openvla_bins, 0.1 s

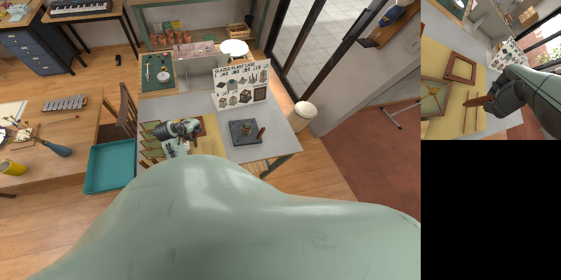R -88 -20 822, 26 52 81, 30 -84 44, 5, tips 19 38 148, 21 71 150, 8 54 76, -13 52 67. Camera 934, 0 -46 -89

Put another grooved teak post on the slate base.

144 118 134 129 136 140 0 128 128 128 128 128 128 128 128 128 128 128 128
